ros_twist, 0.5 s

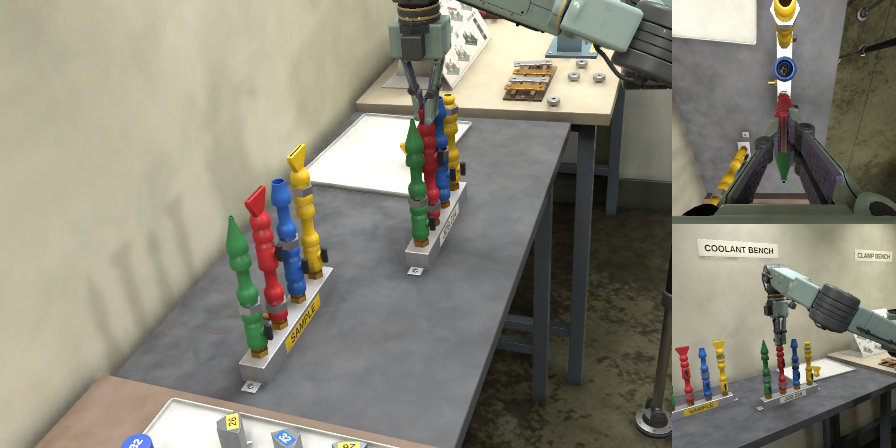R 620 207 228, 0 0 -100, -97 25 0, 7. Base. Camera 540 1376 717, 18 -84 -50, -98 -14 -12

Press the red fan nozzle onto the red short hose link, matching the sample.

twist: {linear: {x: 0.000, y: 0.000, z: -0.001}, angular: {x: 0.00, y: 0.00, z: 0.02}}
gripper: {position: 0.022}
cmd_vel: {linear: {x: 0.000, y: 0.000}, angular: {z: 0.000}}
